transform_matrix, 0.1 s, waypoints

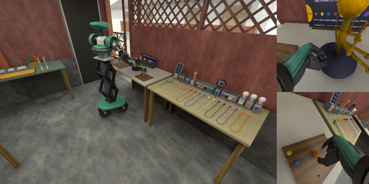R 292 -556 877, -1 0 -100, 30 -95 -1, 25, tips 15 19 124, 15 74 125, 6 44 74, -10 40 66, -21 39 59. L 454 -199 840, 13 -52 -84, -97 -26 0, 7, tips 15 -36 124, 24 -57 125, 6 -58 125, -10 -41 66, -22 -39 60. Base. Camera -1255 -1617 1659, 68 51 -53, 60 -80 -1
right matrix: 0.952 0.305 -0.007 0.292 0.305 -0.952 0.004 -0.556 -0.006 -0.006 -1.000 0.877; gripper: 0.025; thumb: 0.015 0.019 0.124; index: 0.015 0.074 0.125; middle: 0.006 0.044 0.074; ring: -0.010 0.040 0.066; little: -0.021 0.039 0.059
left matrix: 0.216 -0.967 0.135 0.454 -0.816 -0.255 -0.519 -0.199 0.536 0.002 -0.844 0.840; gripper: 0.007; thumb: 0.015 -0.036 0.124; index: 0.024 -0.057 0.125; middle: 0.006 -0.058 0.125; ring: -0.010 -0.041 0.066; little: -0.022 -0.039 0.060
base: 0.000 0.000 0.000

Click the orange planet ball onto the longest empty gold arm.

right matrix: 0.948 0.318 -0.007 0.293 0.318 -0.948 0.003 -0.556 -0.006 -0.005 -1.000 0.860; index: 0.015 0.075 0.125; middle: 0.006 0.043 0.075; ring: -0.010 0.040 0.067; little: -0.021 0.039 0.058
left matrix: 0.228 -0.966 0.125 0.453 -0.823 -0.260 -0.505 -0.196 0.520 0.013 -0.854 0.828; gripper: 0.012; thumb: 0.015 -0.036 0.125; index: 0.024 -0.057 0.126; middle: 0.006 -0.068 0.130; little: -0.021 -0.039 0.060
